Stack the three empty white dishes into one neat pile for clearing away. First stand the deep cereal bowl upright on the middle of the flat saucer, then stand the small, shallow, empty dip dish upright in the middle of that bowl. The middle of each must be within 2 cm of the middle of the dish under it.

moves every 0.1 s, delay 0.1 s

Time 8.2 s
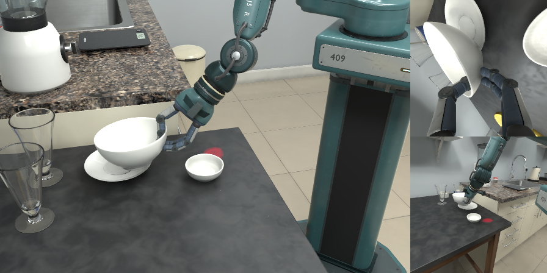C530 R479612439435575489576563481003t500492621i510508622m490510623e536519467

R476504520500506501500
R486503513500503501500
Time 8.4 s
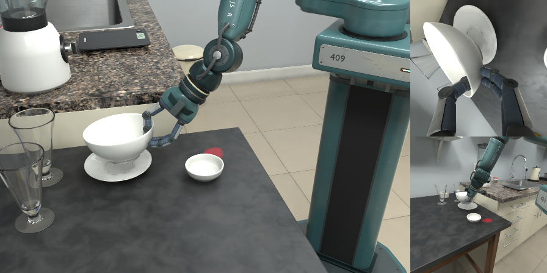C530 R472613444434575494574562476003t500492621i510508622m490510623e531521469

R494501506
hold
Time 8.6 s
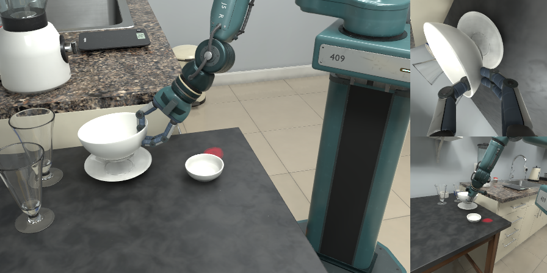C530 R469614447434575494574562474003t500492621i510508622m490510623e529522471

R502498500501500502500
hold
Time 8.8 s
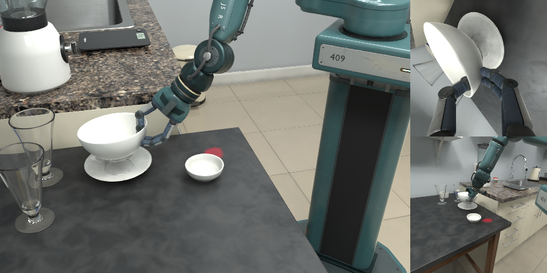C530 R469614447434575495574563474003t500492621i510508622m490510623e528523471

hold
hold
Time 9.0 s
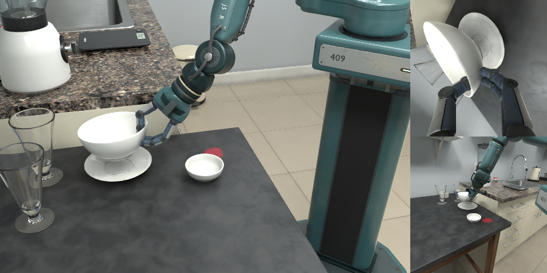C530 R469614447434575495573563475003t500492621i510508622m490510623e529523471

hold
hold
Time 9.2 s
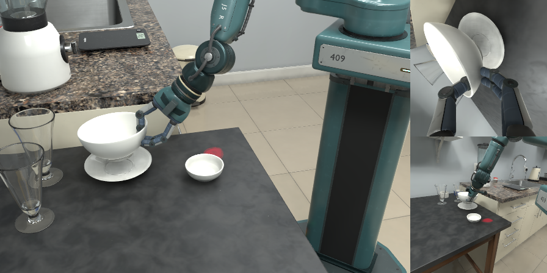C530 R469614447434575495573563475003t500492621i510508622m490510623e529523471

R502498499
hold
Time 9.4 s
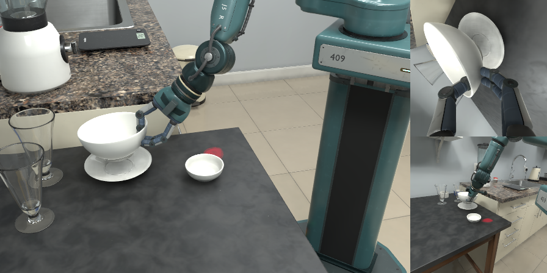C530 R469614447434575495573563475003t500492621i510508622m490510623e529523471

hold
hold
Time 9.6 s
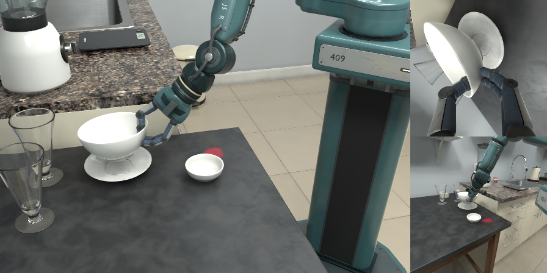C530 R470614447434575495573563475003t500492621i510508622m490510623e529522470

R502505501501500503500
R502512502502500504500
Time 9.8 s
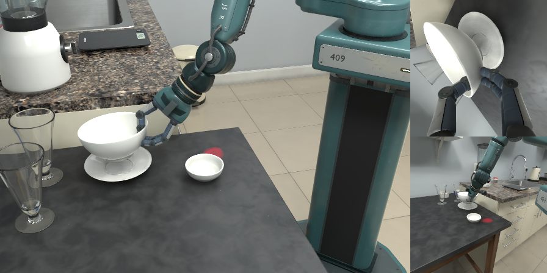C530 R470614446434575495573563475003t500492621i510508622m490510623e529522470

R501514502503500505500
R501514501503500505500
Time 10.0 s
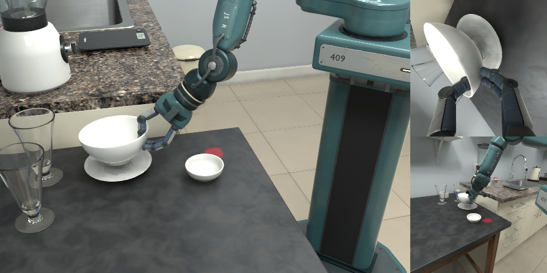C530 R470618447431573496571566476003t500492621i510508622m490510623e529526470

R502512500502500504500
R502509500
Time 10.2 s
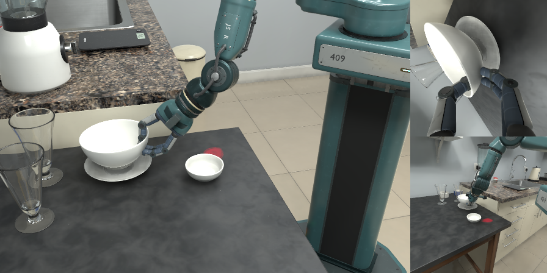C530 R470621447429571498569569477003t500492621i510508622m490510623e529529468

R501506500501500501500
R501504500
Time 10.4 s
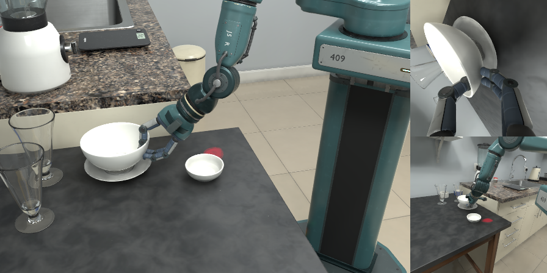C530 R470623447429570498568569478003t500492621i510508622m490510623e528532467

hold
hold
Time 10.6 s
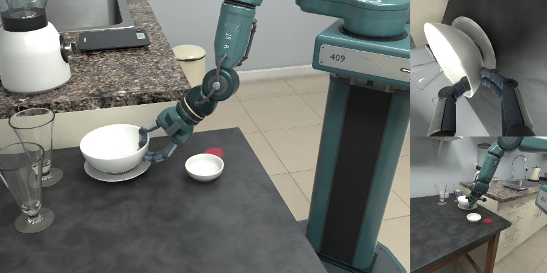C530 R470624447429570499568569478003t500492621i510508622m490510623e528533467

hold
R501500501t500510495i500491496m500491496
Rt500501500i500499500m500499500
